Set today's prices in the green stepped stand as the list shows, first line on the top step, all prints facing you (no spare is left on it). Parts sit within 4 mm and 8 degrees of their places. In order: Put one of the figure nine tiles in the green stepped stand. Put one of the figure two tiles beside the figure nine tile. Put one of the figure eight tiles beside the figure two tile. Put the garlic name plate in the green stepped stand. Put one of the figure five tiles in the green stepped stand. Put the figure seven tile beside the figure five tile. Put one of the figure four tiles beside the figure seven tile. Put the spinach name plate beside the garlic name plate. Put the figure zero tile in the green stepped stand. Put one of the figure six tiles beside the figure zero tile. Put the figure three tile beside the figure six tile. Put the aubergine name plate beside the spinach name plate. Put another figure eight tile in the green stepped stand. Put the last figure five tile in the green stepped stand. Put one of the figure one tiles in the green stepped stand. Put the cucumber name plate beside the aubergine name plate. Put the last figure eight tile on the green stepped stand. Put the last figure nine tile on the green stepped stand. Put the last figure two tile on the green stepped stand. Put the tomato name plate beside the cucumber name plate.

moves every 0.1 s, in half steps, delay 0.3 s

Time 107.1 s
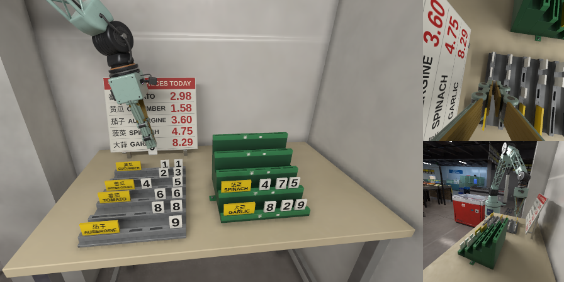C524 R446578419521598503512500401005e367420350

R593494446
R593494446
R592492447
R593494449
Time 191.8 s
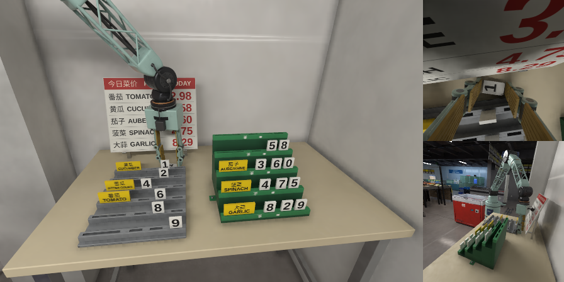C524 R457610438502600508599499484059e392448368

R500500500499502498460
R500500500499502498460
R500500500502500499460
R502502499502500499460
R500500500500500500490
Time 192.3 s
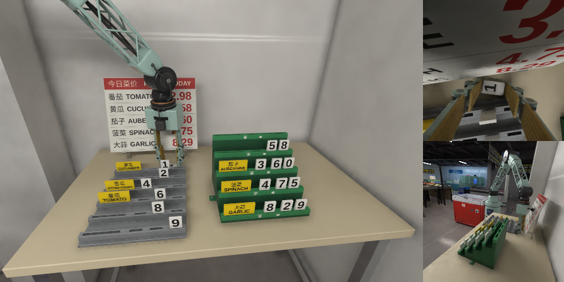C524 R457610438503600508599499484055e392448368

R500498500500500500490
R500492500500500500490
R500484500
R500476500
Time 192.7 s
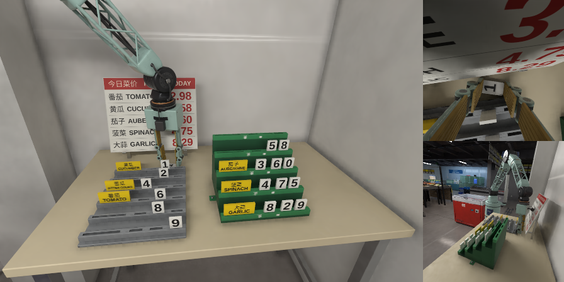C524 R457610438503600509599499484051e392448368

R500464500
R499448498
R499428489498506501500
R498416476498514501500
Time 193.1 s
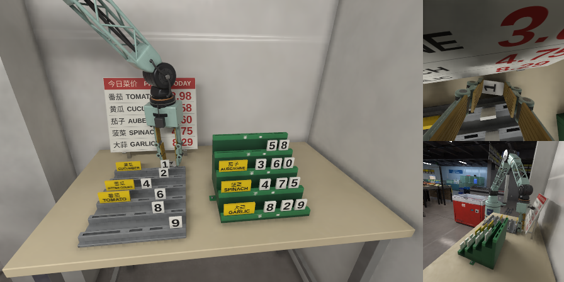C524 R457606437503600509599499484051e391446367

R494432453499524503500
R493458433497532504500
R492484427497534504500
R492498427497534504500
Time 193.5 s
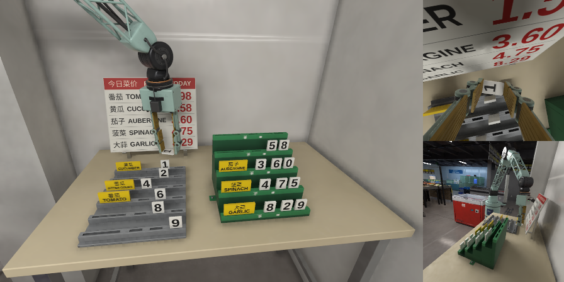C524 R457590434504600509597498476051e386438361

R493504433497536502500
R492504436495536503500
R493504438495534503500
R494504439497534502500
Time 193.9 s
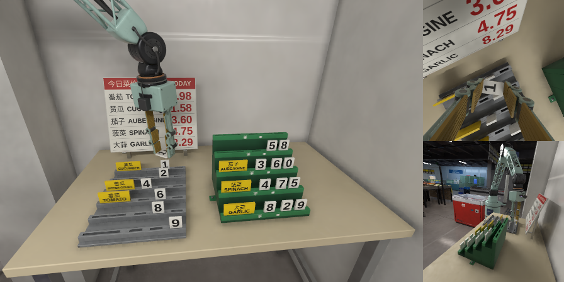C524 R455587418504600508587500451051e383430351

R492502440498536501500
R492502440498536501500
R495504441497534502500
R494504439497534502500
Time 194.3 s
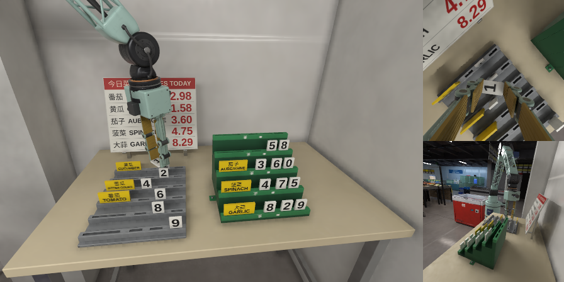C524 R453588404505600506571501429051e381425345

R493502438498534501500
R492504436498534501500
R492504431497534499500
R492504427497536499500
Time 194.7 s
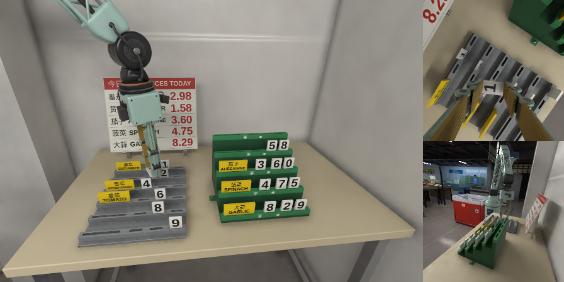C524 R452588391506600504549501413051e380422338

R490514421497534499500
R490528421497530502500
R492542440497520502500
R496548463
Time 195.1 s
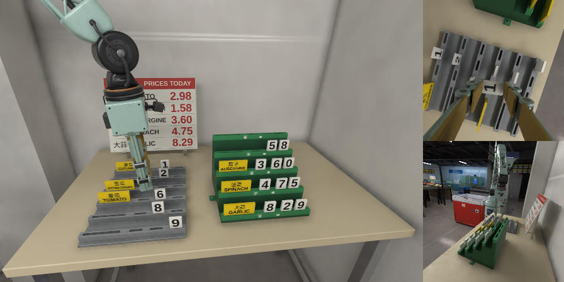C524 R450590375507600503524501403051e378418331

R498542485497502499500
R499528494
R499514498
hold
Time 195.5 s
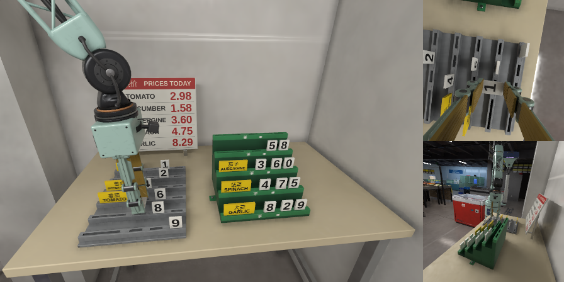C524 R449599364507600502512501401051e382419327

hold
hold
R500502500
R498506501499500498500
R498508501
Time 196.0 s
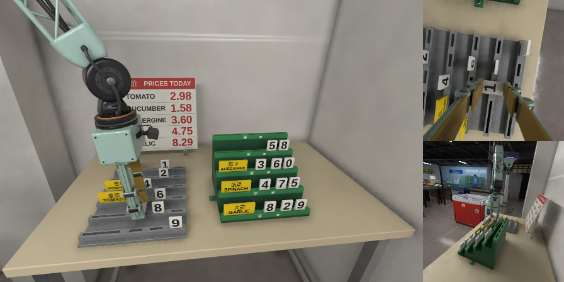C524 R449602363507600501512500401051e385420328

R500508500499500498500
R502508499
R500508500
R500508500
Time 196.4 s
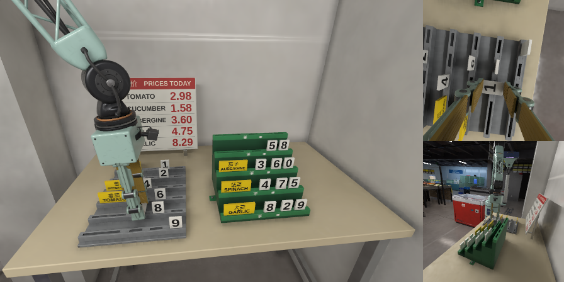C524 R449603364508600501512500401051e385421329

R500506500
R500504500500500500510
R500504500500500500508
hold
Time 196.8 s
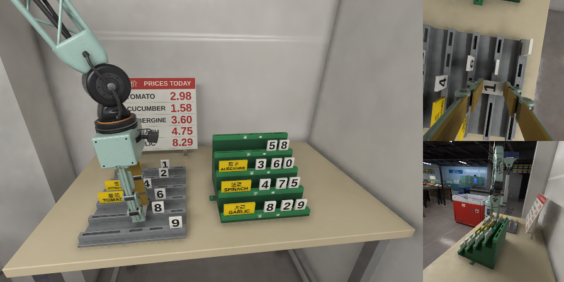C524 R449604364508600500512499401051e386422330

hold
hold
hold
hold
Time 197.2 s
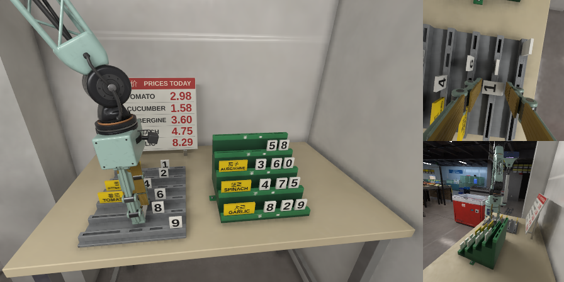C524 R449605364508600500512499401059e386422330

hold
R500494500
R500488500
R500482500
R500480500500502500500
R499480503496514500500
R498482505490526499480
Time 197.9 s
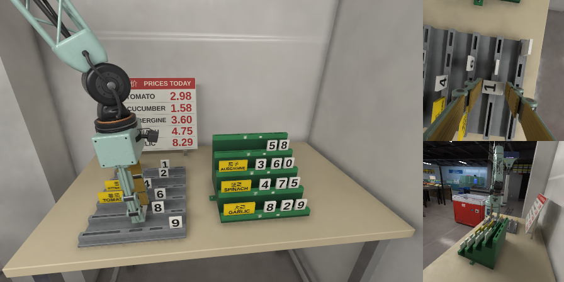C524 R449604364508600500512500401059e385421329

R501484506487532498500
R499486503485534497500
R499488503486536496500
R500490504486534496500
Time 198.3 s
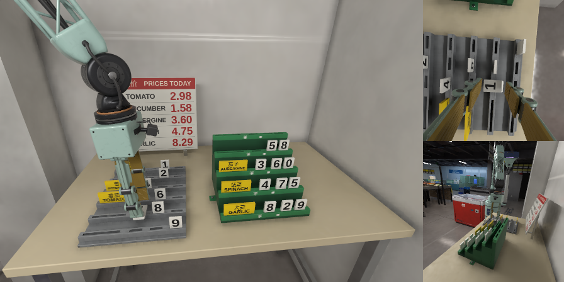C524 R449599364509600497502497400059e382420330

R501490502485534494500
R500492504487534493500
R497490504486532492500
R499492503486532492500
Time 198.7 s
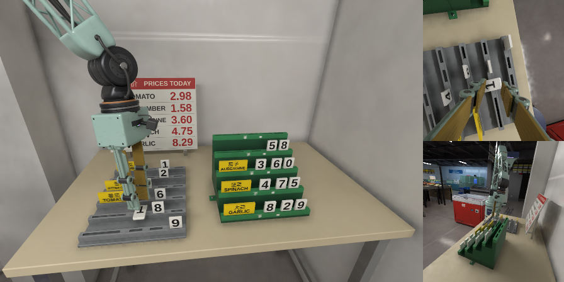C524 R448596365508598485475487404039e381421335

R499492503486532492500
R501490502485532490500
R497492504486532487500
R499492503486532487500
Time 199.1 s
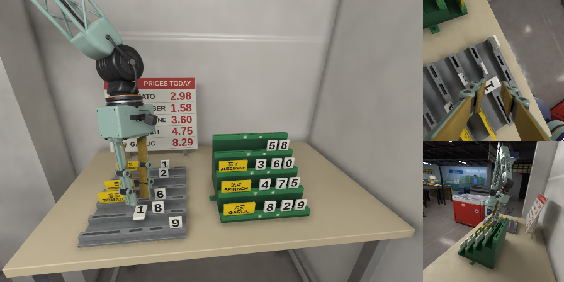C524 R448594365508596473450481415039e381423341

R499492503486532487500
R500492504486530487500
R497490504485530485500
R499490503487530484500
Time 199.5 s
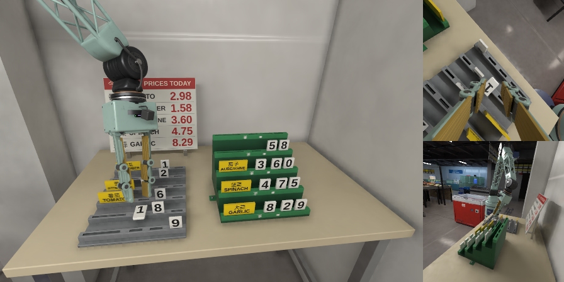C524 R448592366508592462429479433039e381426347

R500490504487528484500
R499492503486528483500
R498492505485528481500
R498492505485528481500
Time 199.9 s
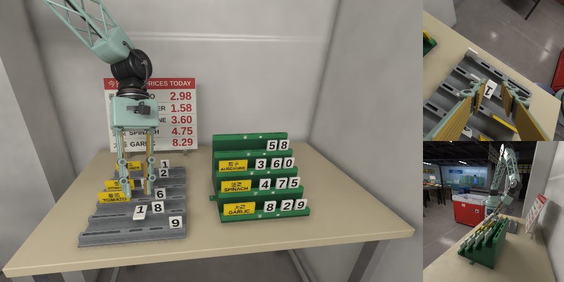C524 R448590367508587452413483454039e382430352

R499498510487528480500
R498512508488526482500
R499528507491516489500
R499540503495504496500
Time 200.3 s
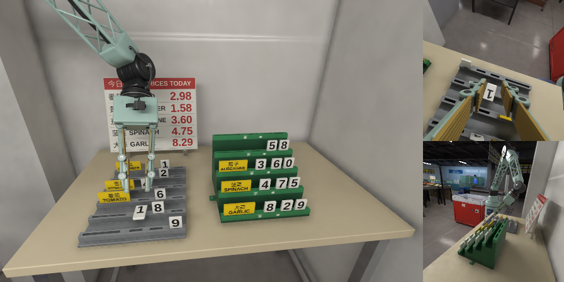C524 R448587368508581442403492476039e383434359

R501538502
R498530501
R498516501
R500504500
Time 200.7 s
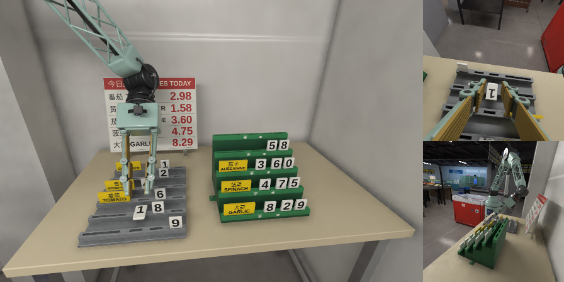C524 R448593369507576436401500489039e386441366

hold
hold
hold
R500504500
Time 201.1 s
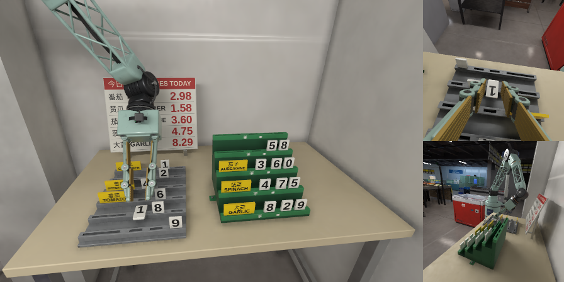C524 R448597369508576436401500488039e387444367

R502508499
R502510499
R500510500
R498512501
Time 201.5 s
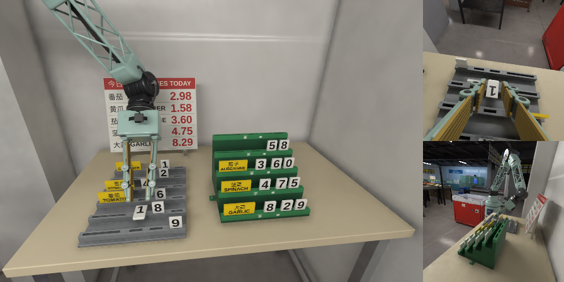C524 R448597369508576436401500488039e387444367

R500512500
R500512500
R499510498
R499510498
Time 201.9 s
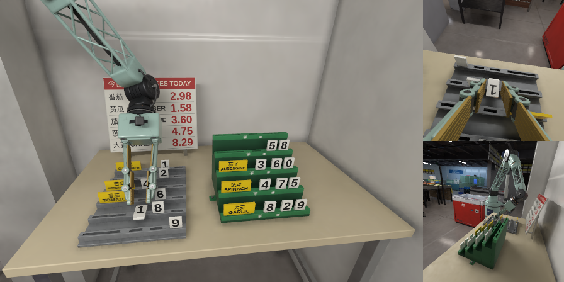C524 R448600369508576436401500488039e388445368

R500510500
R501512502
R500512500
R500510500
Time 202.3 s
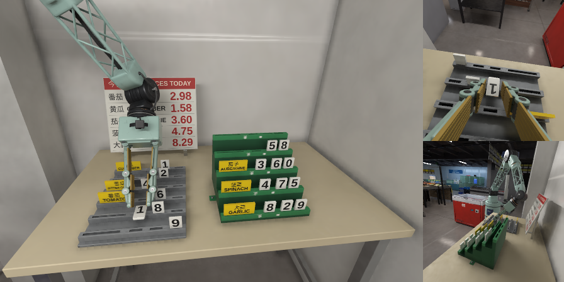C524 R448602369508576436401500488039e389446369

R500510500
R500508500
R500506500
hold
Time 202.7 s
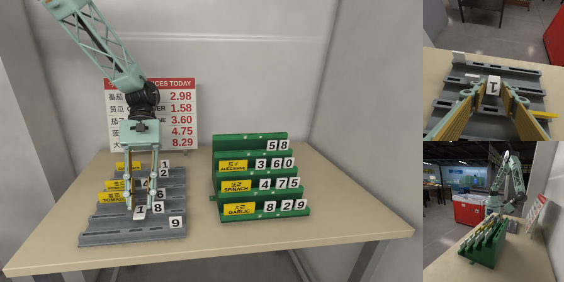C524 R448605369508576436401500488039e390448370

hold
hold
R500500500500500500461
hold
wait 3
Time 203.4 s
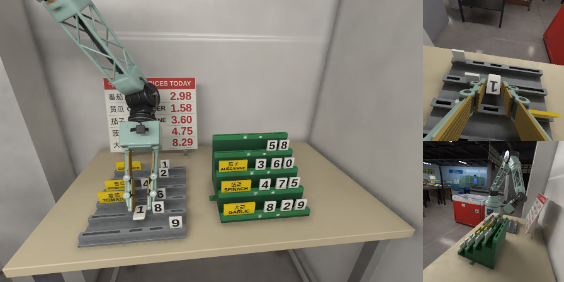C524 R448606369508576436401500488039e390448370

hold
R500498500
R500494500
R500488500
R500482500
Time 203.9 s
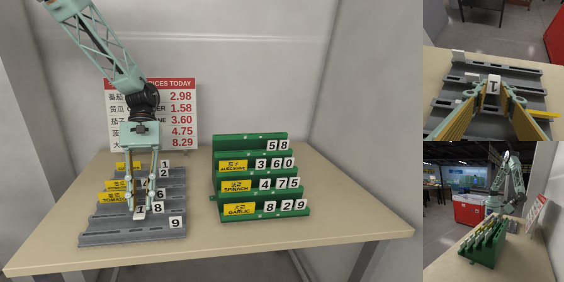C524 R448606369508576436401500488031e390448370

R503470501
R503454501
R511438503505502502500
R528424510513502502500
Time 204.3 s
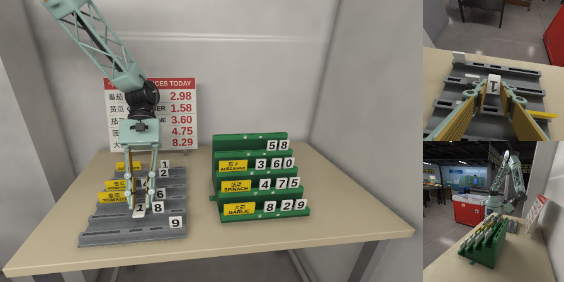C524 R448603369508577436401500488031e390447369

R548422517523502504500
R567438522530500504500
R575456525534500504500
R575468525537500505500
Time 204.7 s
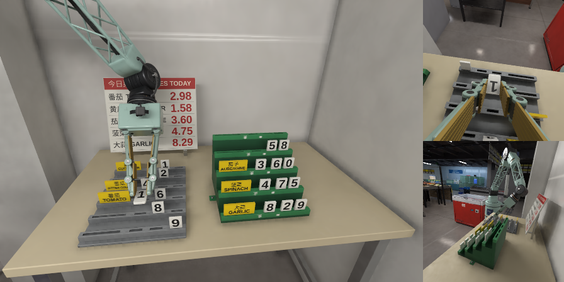C524 R451590370507580440401500488031e386439362

R573474524539500504500
R570476523539500501500
R565476523539500501500
R563476522539500501500
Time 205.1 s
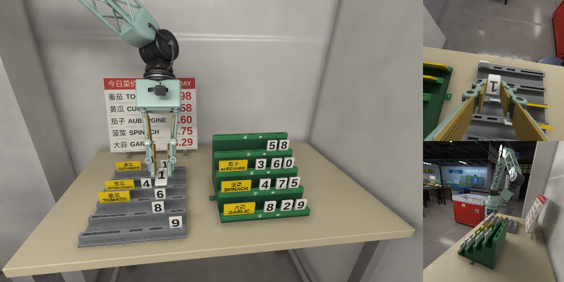C524 R466579376503592460401498489031e389432349

R562478521540500503500
R562478521540500503500
R562478521540500503500
R560478522540500503500
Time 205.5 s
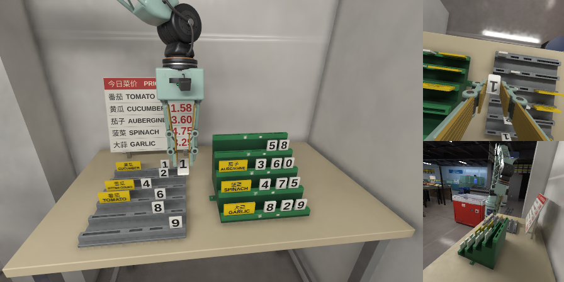C524 R480573381500599486401499489031e394430338

R562478521540500503500
R562478521540502503500
R563478522541502505500
R564476521543500504500
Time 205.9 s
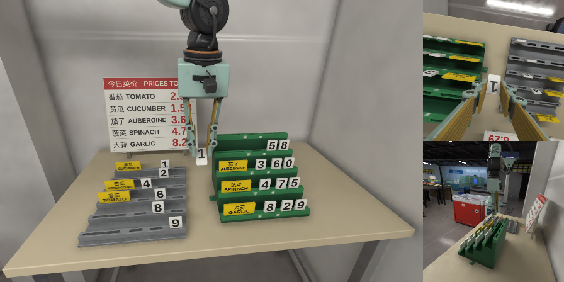C524 R493568385497599513401499488031e401431328

R567476522542500502500
R570474523540502503500
R575474527541502505500
R582472528543502504500
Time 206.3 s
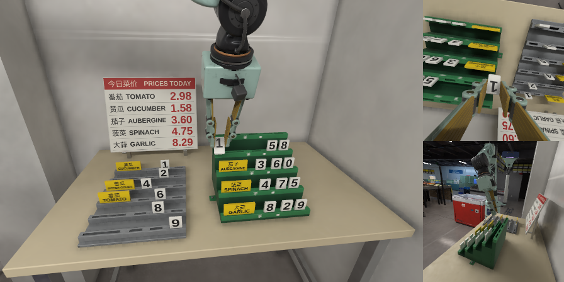C524 R507562390494592539401499488031e411437320

R584484529540502503500
R585504530538502502500
R572532526530502501500
R542554513
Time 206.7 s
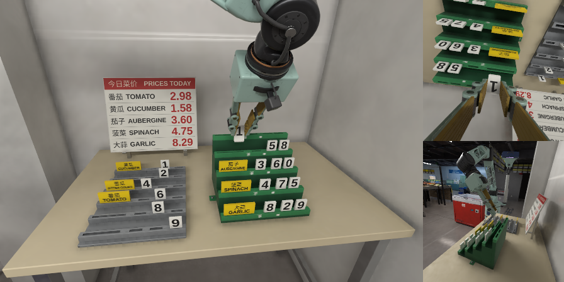C524 R523555396491578562401499488031e424448314

R516556507
R504544503
R499528498
hold
